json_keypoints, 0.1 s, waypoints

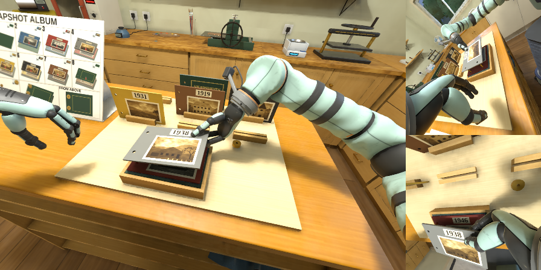R 519 -58 94, -26 95 -14, -3 -15 -99, 0, tips 13 33 104, 20 42 106, 6 43 105. L 526 223 101, 0 0 -100, -25 97 0, 36, tips 13 -15 104, 20 -63 105, 6 -64 105. Base. Head -10 23. Camera 254 -16 336, 73 -16 -66, -17 -98 6
{"right": {"points": [550.8, -172.9, 110.9, 519.7, -56.7, 103.7, 519.2, -59.8, 84.0], "thumb": [13.0, 32.6, 103.9], "index": [19.7, 42.4, 105.6], "middle": [5.7, 42.6, 104.9]}, "left": {"points": [526.0, 223.5, 221.3, 519.3, 250.2, 101.2, 533.5, 196.4, 101.4], "thumb": [12.9, -15.4, 104.4], "index": [19.7, -63.4, 105.5], "middle": [5.6, -63.8, 105.2]}, "base": [0.0, 0.0, 0.000], "head": [-0.176, 0.403]}

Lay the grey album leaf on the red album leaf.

{"right": {"points": [550.8, -172.4, 102.9, 519.6, -56.3, 95.7, 519.1, -59.3, 76.0], "thumb": [15.7, 61.1, 88.7], "index": [15.4, 26.8, 97.8], "middle": [3.5, 28.7, 96.0]}, "left": {"points": [526.0, 223.5, 221.3, 519.3, 250.1, 101.2, 533.4, 196.4, 101.3], "thumb": [12.9, -14.6, 104.6], "index": [19.6, -63.5, 105.4], "middle": [5.5, -63.7, 105.3]}, "base": [-0.1, 0.0, 0.000], "head": [-0.161, 0.404]}
